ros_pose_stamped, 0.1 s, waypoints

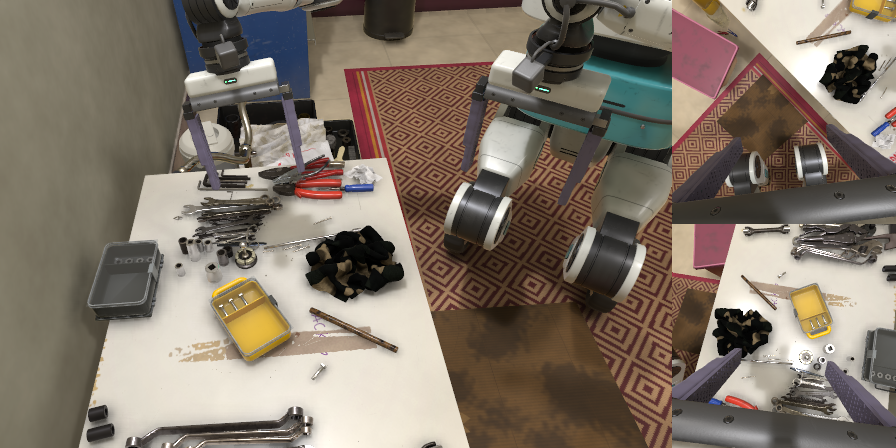R 496 -427 194, 17 30 -94, 64 -76 -13, 128. L 368 -60 251, 0 0 -100, 0 -100 0, 128. Camera 951 -1 707, -59 -36 -72, -52 86 -1
right_pose: {position: {x: 0.4958, y: -0.4272, z: 0.1940}, orientation: {x: -0.928, y: -0.329, z: -0.132, w: 0.115}}
right_gripper: {position: 0.1280}
left_pose: {position: {x: 0.3677, y: -0.0601, z: 0.2507}, orientation: {x: 1.000, y: 0.000, z: 0.001, w: 0.000}}
left_gripper: {position: 0.1280}

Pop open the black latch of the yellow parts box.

right_pose: {position: {x: 0.5424, y: -0.3913, z: 0.1689}, orientation: {x: -0.875, y: -0.453, z: -0.132, w: 0.106}}
left_pose: {position: {x: 0.3678, y: -0.0601, z: 0.2505}, orientation: {x: 1.000, y: 0.000, z: 0.000, w: 0.000}}
